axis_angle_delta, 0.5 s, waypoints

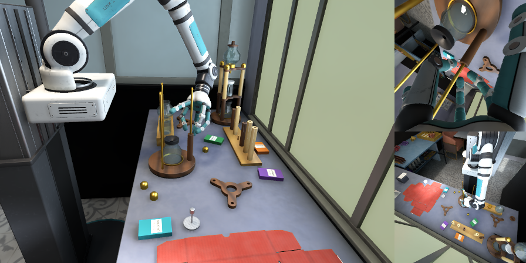R 452 8 165, -35 -60 -72, 80 -59 10, 32, tips 0 -24 147, 112 -36 130, 14 19 147, -14 19 147, -112 -36 129. Base. Camera 298 -767 531, 20 88 -43, 98 -20 4

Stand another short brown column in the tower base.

position: 9.7 5.6 5.2; rotation: 0.28 -0.70 -0.66 29.7; gripper: 3.5; thumb: 0.0 -0.1 0.0; index: 0.0 0.0 0.0; middle: 0.1 0.1 0.0; ring: -0.1 0.1 0.0; little: 0.0 -0.1 0.0
base: 0.0 0.0 0.0
